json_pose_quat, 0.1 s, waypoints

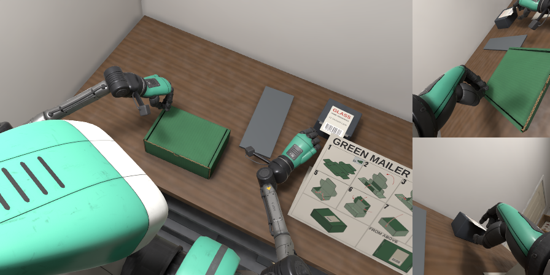R 662 -283 81, 78 -29 -55, 51 -19 84, 18, tips 15 23 125, 15 70 125, 6 43 75, -10 40 66, -22 39 59. L 509 154 146, 9 -5 -99, -88 47 -10, 0, tips 16 -48 119, 26 -51 126, 5 -47 124, -10 -42 60, -22 -40 54. Base. Camera -80 -235 1124, 48 20 -85, 45 -89 5
{"right": {"position": [0.662, -0.283, 0.081], "rotation": [0.390, 0.723, 0.502, 0.270], "gripper": 0.018, "thumb": [0.015, 0.023, 0.125], "index": [0.015, 0.070, 0.125], "middle": [0.006, 0.043, 0.075], "ring": [-0.010, 0.040, 0.066], "little": [-0.022, 0.039, 0.059]}, "left": {"position": [0.509, 0.154, 0.146], "rotation": [0.026, -0.513, 0.857, -0.044], "gripper": 0.000, "thumb": [0.016, -0.048, 0.119], "index": [0.026, -0.051, 0.126], "middle": [0.005, -0.047, 0.124], "ring": [-0.010, -0.042, 0.060], "little": [-0.022, -0.040, 0.054]}, "base": [0.000, 0.000, 0.000]}

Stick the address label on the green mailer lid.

{"right": {"position": [0.680, -0.312, 0.076], "rotation": [0.447, 0.727, 0.451, 0.263], "gripper": 0.019, "index": [0.014, 0.070, 0.125], "little": [-0.021, 0.039, 0.059]}, "left": {"position": [0.510, 0.153, 0.145], "rotation": [0.025, -0.511, 0.858, -0.045], "thumb": [0.014, -0.042, 0.121], "index": [0.026, -0.052, 0.126], "middle": [0.005, -0.050, 0.125], "little": [-0.021, -0.041, 0.053]}}
